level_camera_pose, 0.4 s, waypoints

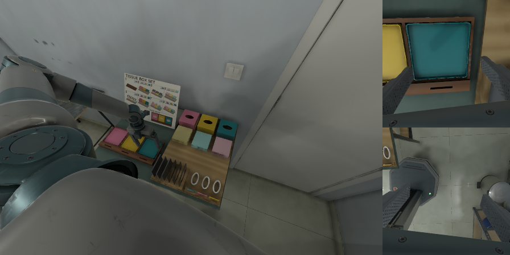R 436 287 12, 0 100 0, 86 0 -52, 128. L -258 768 421, 6 99 -11, 97 -8 -21, 122. Base. Camera 837, 0 81 59, 100 0 0
R609572253500600500586500448128 L436692355506599489597492479122 B500500500

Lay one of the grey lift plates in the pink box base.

L438688346533586461594474521122
